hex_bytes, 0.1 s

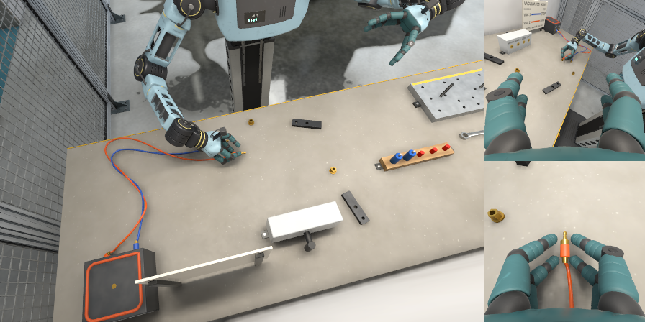R -55 801 441, 71 70 8, 11 0 -99, 17, tips 19 -17 131, 19 17 131, -19 16 131, -19 -16 131. L 408 544 667, -82 35 -45, -56 -34 76, 112, tips 19 66 131, 19 -66 131, -19 -66 131, -19 66 131. Base. Camera 828, -3 89 45, 100 3 0

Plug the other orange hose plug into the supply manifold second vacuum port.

800800800800800800E4280083A80A8007BD8068007A680080085A800800800800800800800000800800800800800800800800800800800800800800800
